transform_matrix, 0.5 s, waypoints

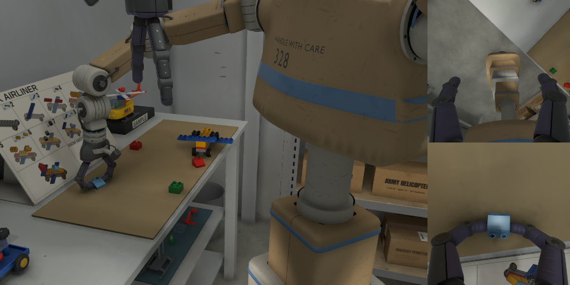R 444 -437 807, 6 -9 -99, 85 53 0, 29, tips 0 -24 130, 0 22 131. L 407 45 1195, 0 0 -100, 0 -100 0, 126, tips 0 75 146, 0 -74 147. Base. Camera 564 601 1326, -39 -84 -36, -91 42 0
right matrix: -0.523 0.851 0.056 0.444 0.846 0.526 -0.091 -0.437 -0.107 -0.001 -0.994 0.807; gripper: 0.029; thumb: 0.000 -0.024 0.130; index: 0.000 0.022 0.131
left matrix: 1.000 -0.001 -0.001 0.407 -0.001 -1.000 0.003 0.045 -0.001 -0.003 -1.000 1.195; gripper: 0.126; thumb: 0.000 0.075 0.146; index: 0.000 -0.074 0.147
base: 0.000 0.000 0.000

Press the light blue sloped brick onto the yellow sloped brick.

right matrix: -0.552 0.832 0.057 0.441 0.827 0.555 -0.088 -0.438 -0.105 -0.001 -0.994 0.816; gripper: 0.011; thumb: 0.000 -0.005 0.120; index: 0.000 -0.006 0.114
left matrix: 1.000 -0.001 -0.002 0.408 -0.001 -1.000 0.002 0.045 -0.002 -0.002 -1.000 1.195
